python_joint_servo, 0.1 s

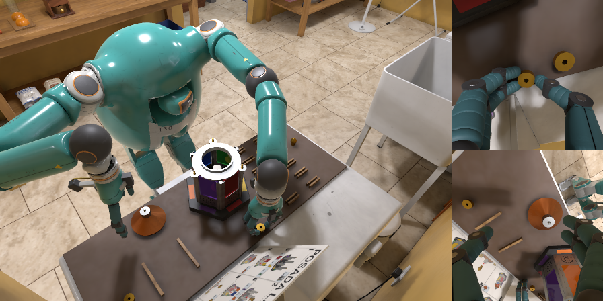R joints 73 85 -27 117 102 -109 -96, 410 -313 163, 0 0 -100, -86 50 0, 96, tips 0 -58 146, 12 56 147, -12 56 147. L joints 116 16 -93 39 -72 81 114, 612 -30 30, 0 -1 -100, 37 93 -1, 18, tips 0 18 146, 12 -18 147, -12 -17 147. Torso joints 429. Base. Camera 847 -362 777, -51 44 -74, 65 76 0
right.servo_j([1.278, 1.475, -0.479, 2.048, 1.785, -1.894, -1.679])
right.gripper.move(0.096)
right.move_thumb(0.000, -0.058, 0.146)
right.move_index(0.012, 0.056, 0.147)
right.move_middle(-0.012, 0.056, 0.147)
left.servo_j([2.016, 0.287, -1.627, 0.686, -1.253, 1.409, 1.985])
left.gripper.move(0.018)
left.move_thumb(0.000, 0.018, 0.146)
left.move_index(0.012, -0.018, 0.147)
left.move_middle(-0.012, -0.017, 0.147)
torso.move(0.429)
base.move(0.000, 0.000, 0.000)

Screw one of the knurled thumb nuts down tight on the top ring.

right.gripper.move(0.097)
left.servo_j([2.016, 0.286, -1.627, 0.685, -1.253, 1.409, 1.985])
left.gripper.move(0.002)
left.move_thumb(0.000, 0.015, 0.146)
left.move_index(0.012, -0.014, 0.146)
left.move_middle(-0.012, -0.014, 0.147)
